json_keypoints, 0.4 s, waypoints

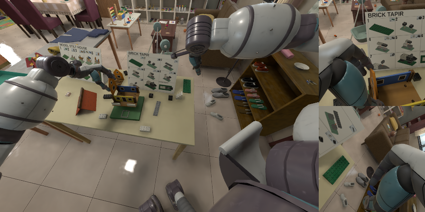R 519 -476 285, -25 -35 -91, 82 -57 0, 14, tips 22 34 153, 23 82 155, 9 54 92. L 756 -19 203, -28 -39 -88, -86 52 4, 74, tips 21 -11 153, 30 -107 155, 6 -103 154. Base. Head -30 55. Camera 187 -36 651, 50 -29 -82, -50 -87 0
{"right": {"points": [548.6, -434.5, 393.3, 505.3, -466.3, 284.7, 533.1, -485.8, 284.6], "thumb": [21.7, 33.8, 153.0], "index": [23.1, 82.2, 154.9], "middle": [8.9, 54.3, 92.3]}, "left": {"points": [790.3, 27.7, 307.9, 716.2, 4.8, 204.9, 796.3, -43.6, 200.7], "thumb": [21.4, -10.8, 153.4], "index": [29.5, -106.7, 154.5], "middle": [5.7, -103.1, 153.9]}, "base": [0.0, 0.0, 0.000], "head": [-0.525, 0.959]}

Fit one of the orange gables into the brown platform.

{"right": {"points": [549.2, -434.5, 393.5, 505.3, -466.3, 285.2, 533.0, -485.7, 284.9], "thumb": [21.7, 33.9, 153.0], "index": [23.1, 82.0, 154.9], "middle": [8.9, 54.4, 92.5]}, "left": {"points": [790.6, 28.8, 276.3, 723.2, 1.9, 173.1, 790.0, -38.5, 169.6], "thumb": [23.0, -17.9, 153.3], "index": [29.2, -99.6, 154.6], "middle": [5.7, -102.4, 153.9]}, "base": [0.0, 0.1, 0.000], "head": [-0.510, 0.957]}
